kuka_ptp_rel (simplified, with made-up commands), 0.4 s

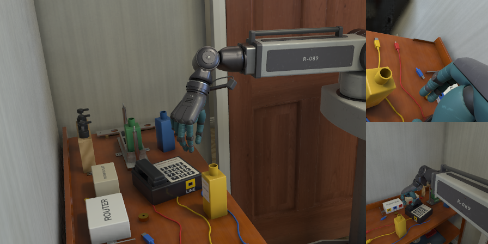R joints 8 93 8 28 -68 -53, 609 11 182, 0 -2 -100, 77 64 -1, 35, tips 15 23 122, 23 72 123, 7 72 123, -9 31 78, -18 33 70. Torso joints 661. Base. Camera 936 1016 666, -27 -89 -37, -95 31 -7

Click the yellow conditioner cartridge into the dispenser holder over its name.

PTP_REL {A1 -5.33, A2 -0.83, A3 7.4, A4 5.09, A5 -7.03, A6 -13.95}
GRIP(34.7)
